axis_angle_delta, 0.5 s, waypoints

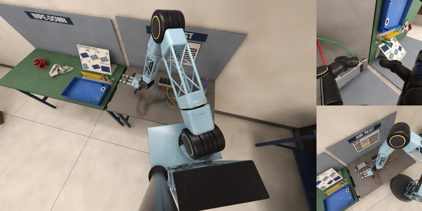R 709 370 203, 48 59 -65, 20 65 74, 48, tips 0 -37 158, 30 122 160, 0 34 160, -30 121 160. Camera 2 195 1092, 45 -6 -89, -13 -99 0

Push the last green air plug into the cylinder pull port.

position: -1.5 0.4 1.4; thumb: 0.0 0.0 0.0; index: 0.0 0.4 -0.4; middle: 0.0 0.0 0.0; ring: 0.0 0.2 -0.2
